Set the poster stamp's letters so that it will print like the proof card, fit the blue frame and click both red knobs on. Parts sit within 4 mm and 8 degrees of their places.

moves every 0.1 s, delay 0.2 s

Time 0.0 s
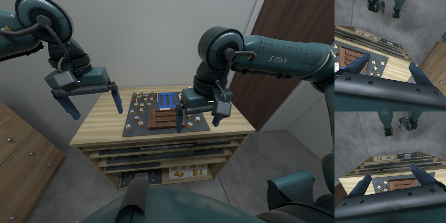C541 R523566307501600499402500479110e597522310 L449556313500600499402500479110e387517274 E487541

hold
R500503500 L500503500
R500509500e500509500 L500509500e500509500
R500518500e500518500 L500518500e500518500
R500525500e500524500 L500525500e500524500
R500527500e500525500 L500527500e499525500
R500525500e500524500 L500525500e499524500
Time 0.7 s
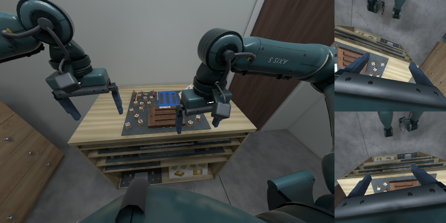C541 R523567307501600499402500479110e597521310 L450557313500600499402500479110e387516274 E487541

R500522500e500522500 L500522500e500522500
R500518500e500520500 L500518500e501520500
R500510500e500514499 L500510500e501514500
R500503500 L500503500
hold
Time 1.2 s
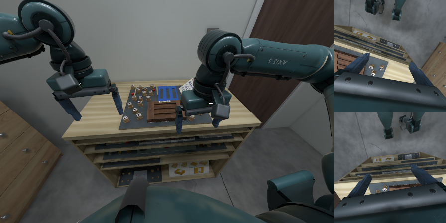C541 R523567307501600499402500479110e597522310 L450557313500600499402500479110e387516274 E487541

hold
hold
hold
B504499498
B515495494
B529489489
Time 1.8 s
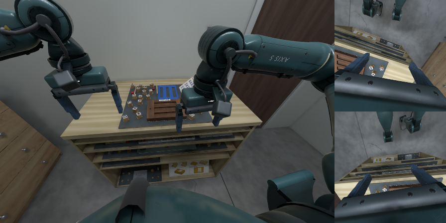C541 R523566307501600499402500479110e597522310 L450556313500600499402500479110e387517274 E487541

B542484484
B551481479
B555479477
B555479477
B552480479
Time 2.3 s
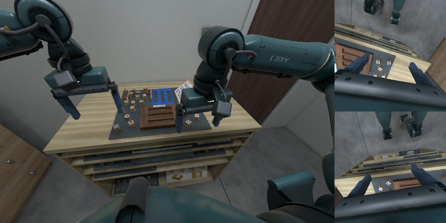C541 R523566308501600499402501479110e597522310 L450556313500600499402500479110e387517274 E487541

B544483483
B531488488
B516494493
hold
hold
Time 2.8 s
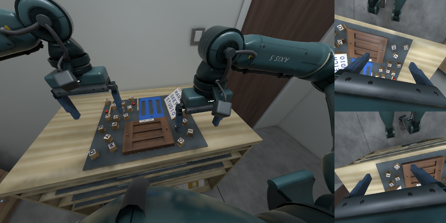C541 R523566307501600499402500479110e597522309 L449556313500600499402499479110e387517273 E487541

hold
hold
hold
hold
hold
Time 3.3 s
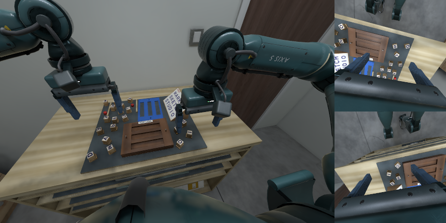C541 R523566307501600499402500479110e597522310 L450556313500600499402500479110e387517274 E487541

B500501502
B502505510
B504511521
B506518532
B507524541
B508528549
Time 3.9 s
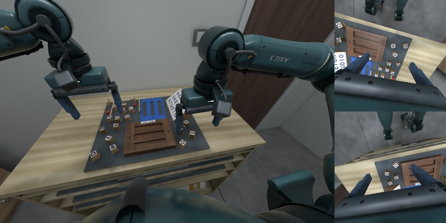C541 R523566308500600499402500479110e596522310 L449556313500600499402499479110e387517274 E487541

B509532557
B510535563
B511537566
B511537567
B510537567
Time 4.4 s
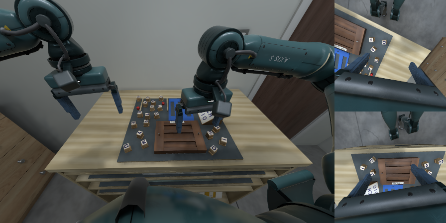C541 R523566307501600499402500479110e597522310 L449556313500600499402499479110e387517273 E487541

B510536565
B509534561
B509530555
B508525546
B506521537
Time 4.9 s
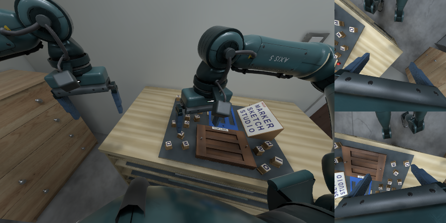C541 R523566307501600499402501479110e593522312 L450556313500600499402500479110e384517271 E487541

B505516528
B503510518
hold
hold
B500500500
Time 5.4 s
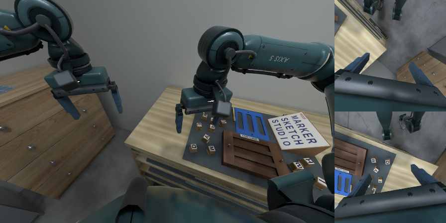C541 R523566307501600499402501479110e597522310 L450556313500600499402500479110e388517274 E487541

E490501
E465505
E431510
E403514
E392515
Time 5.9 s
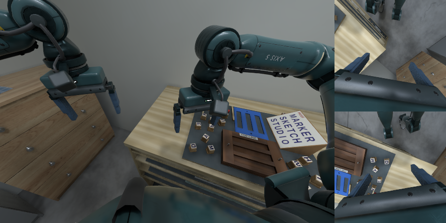C541 R520565308501600499403501475110e594522314 L446556311500600499403500475110e386517269 E485541

E402513
E430509
hold
hold
hold
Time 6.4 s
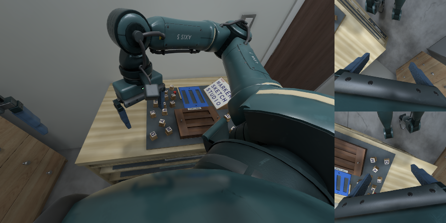C545 R481564310501600500426500432110e543520349 L414555278500600499426500432110e381515212 E457545

hold
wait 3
L499500499500499500500
L494501497500497500500
L486502493501493500500
L478504487501489500500
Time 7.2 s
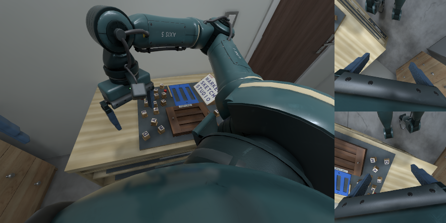C545 R476564309501600500430500428110e536520352 L412554273500600499431500428110e382515205 E454546

L470505481501485500500
L464507475501481500500
L460509468502477500500
L459511462502474500500
L459513456501473500500
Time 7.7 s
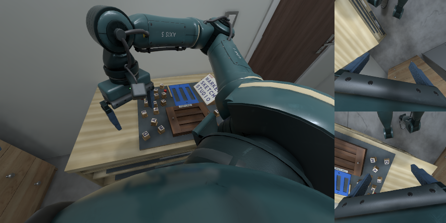C545 R476564309501600500430500428110e536520352 L401556267500600501445501416110e380519193 E454546

L461515452500472499500
L465516448500471499500
L469517446500472500500
L474517446499473500500
L481516449499475499500
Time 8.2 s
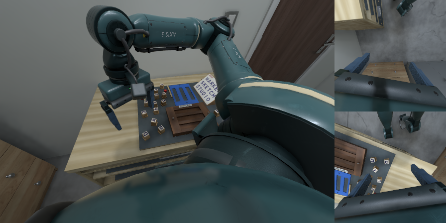C545 R476564309501600500430500428110e536520352 L378564242500600503496503400110e383527167 E454546

L486515454499478499500
L490513460499482499500
L494510469498486500500
L497507478499489500500
L498504487499494500500
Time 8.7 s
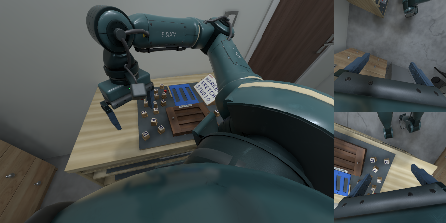C545 R476564309501600500430500428110e536520352 L368572216500600502538501408110e394534146 E454546

hold
hold
L500500500500500500500
hold
R500500500500501500487
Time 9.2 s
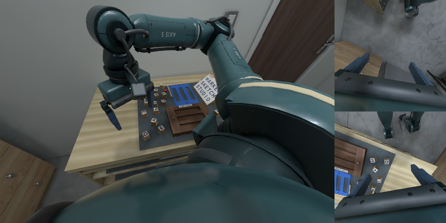C545 R476564309501600500430500428110e536520352 L367574210500600500548500412110e397535142 E454546

R500500500500503500500
R501500501500508500478
R503500503500520500500
R506500505500533500483
R508500506500541500500
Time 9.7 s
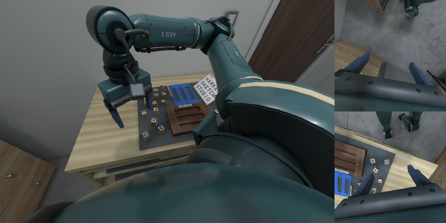C545 R476564309501600500426501432088e536520352 L367574210500600500548500412110e398535142 E454546

R509500506500545500483e516495498
R508500507499547500500e518495498
R508499507500548501483
R509500508500548501500
R509500507500548500487
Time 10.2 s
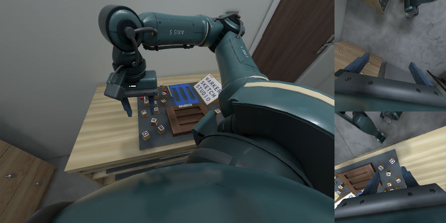C545 R480564312501600499401501489058e543519351 L367574210500600500548500412110e397535142 E454546

R509500507500547500500
R509500507500548500500e515496496
R509500507500548500500
R508501507499547500500
R509505508499547500500
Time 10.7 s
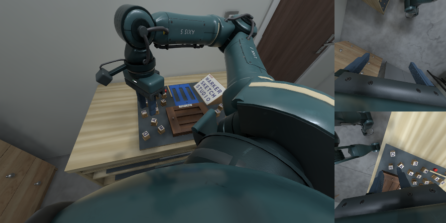C545 R485564316500600500434500575036e551518350 L367574210500600500548500412110e397535142 E454546

R509511508500548500500
R509522507500548500500
R508533507500548500500e513511498
R508541508500547500500e513513498
R508543508500545500500e511514498
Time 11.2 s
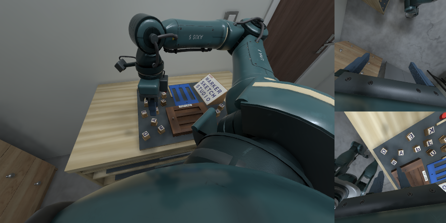C545 R490569319500600500515500599036e559521348 L367574210500600500548500412110e397535142 E454546

R507539506500537500500
R505532504500527500500
R503520502500515500500
R501510501
R500503500
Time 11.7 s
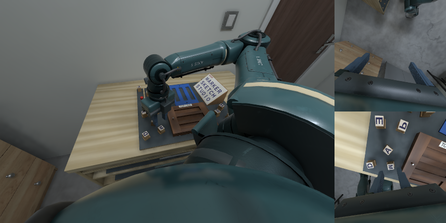C545 R493589322500600500576500565036e564528348 L367573210500600500548500412110e397535142 E454546

R500501500500500500500
hold
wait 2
R500507499
R501515498
R501519498
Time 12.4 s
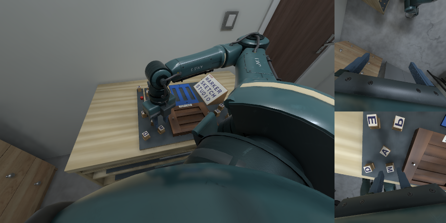C545 R494592323500600500579500561036e564529348 L367574210500600500548500412110e397535142 E454546

R500517499
R500515500501500500500
R500512500
R500507500
R500503500
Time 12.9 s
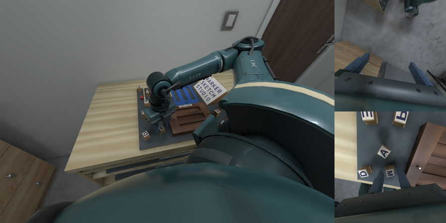C545 R494599322500600500579500561036e563532348 L367574210500600500548500412110e397535142 E454546

hold
R500501500
R500501500500501500464
R500500500
hold
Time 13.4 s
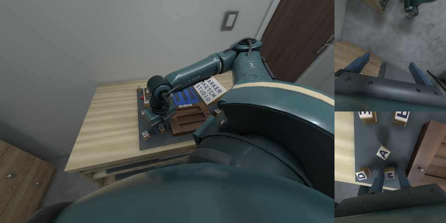C545 R494602322500600500579500561036e562532348 L367574210500600500548500412110e397535142 E454546

hold
hold
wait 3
R500497500
R500491500500499500500
R502481502500498500500
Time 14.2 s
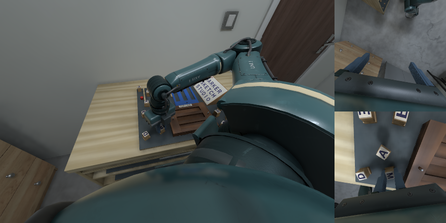C545 R494602322500600500580500561021e562532348 L367574210500600500548500412110e397535142 E454546

R507472506499495501500
R518471515499486501500
R530476524498478501500
R541486531497471501500
R548495535497466501500
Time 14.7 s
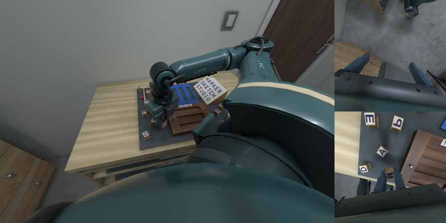C545 R497592325499600500573501568021e570531345 L367574210500600500548500412110e398535142 E454546

R551500535497464501500
R552501534497463500500e535519464
R553502532497463500500e525518469
R550503529497465500500
R541505523498473499500
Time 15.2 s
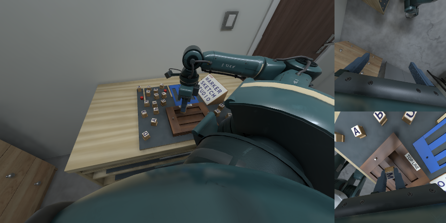C545 R521588342498600492523508597021e594541326 L367574210500600500548500412110e397535142 E454546

R529507516499480498500
R515505509499489499500
R506503504500496499500
hold
hold
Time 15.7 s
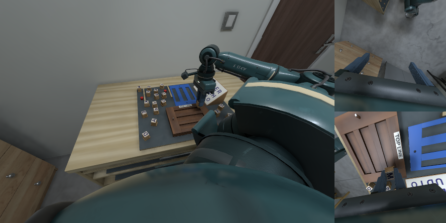C545 R539591352502599488480512597021e600545318 L367574210500600500548500412110e398535142 E454546

hold
hold
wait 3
R497504499499500501500
R495508499499500502500
R496508499499500502500
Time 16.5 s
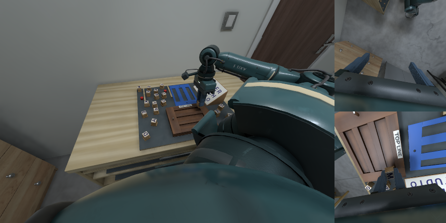C545 R540591353503599488479512597021e600545318 L367574210500600500548500412110e397535142 E454546

R499506500
R500506500
R500507500
R500505501
R500503502501500500500
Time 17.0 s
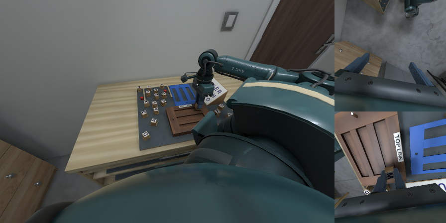C545 R538595352500599487479513597021e600545318 L367574210500600500548500412110e397535142 E454546

R500503501506500501500
R500505500511501502500
R502504500509501502500
R503503501504500501500e505506491
hold
